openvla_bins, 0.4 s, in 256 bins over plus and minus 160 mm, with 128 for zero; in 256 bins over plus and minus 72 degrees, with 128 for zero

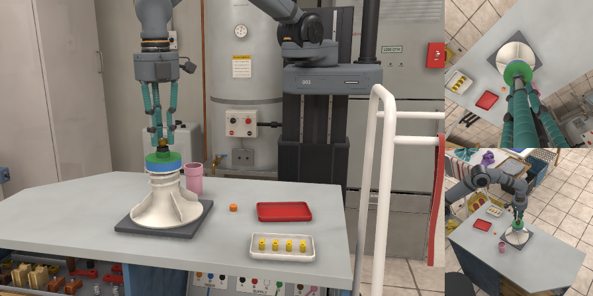R -143 -23 923, 2 96 27, -99 -2 17, 27. Camera 436, -2 -96 -28

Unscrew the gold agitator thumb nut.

128 128 128 126 47 105 44
